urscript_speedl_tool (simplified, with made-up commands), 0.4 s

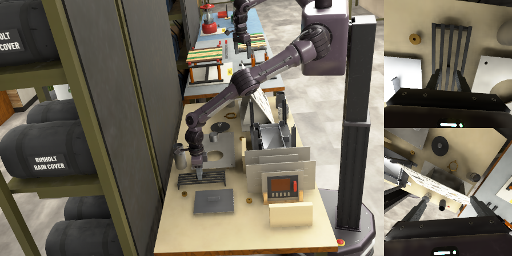R 201 671 2019, 0 100 0, -48 0 88, 110. L -100 1012 1382, 0 100 -1, 6 1 100, 38. Base. Camera 1061, -7 48 87, 99 14 0

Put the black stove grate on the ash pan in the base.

right: speedl(in_tool([-0.001, 0.000, 0.000, 0.00, 0.00, 0.00]), a=5)
right: rq_move(0)
left: speedl(in_tool([0.002, 0.000, 0.002, 0.00, 0.00, 0.00]), a=5)
left: rq_move(255)
set_base([0.000, 0.000, 0.000])
